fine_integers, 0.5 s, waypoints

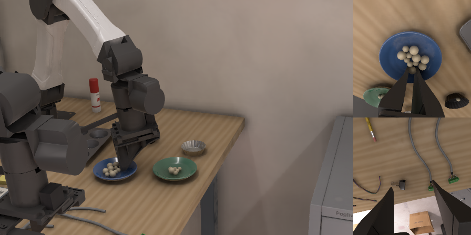R 399 -296 122, 5 2 -100, 6 100 2, 75. L 360 139 18, 10 8 -99, -58 82 1, 13. Camera 906 -900 667, -33 85 -42, 94 35 -4
39865,-29568,12159,1007,30903,307,7500,36007,13855,1770,-9111,28785,728,1277

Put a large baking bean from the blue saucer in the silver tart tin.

39861,-29568,12160,1006,30903,308,7500,39474,17599,5857,-9120,28742,612,1104
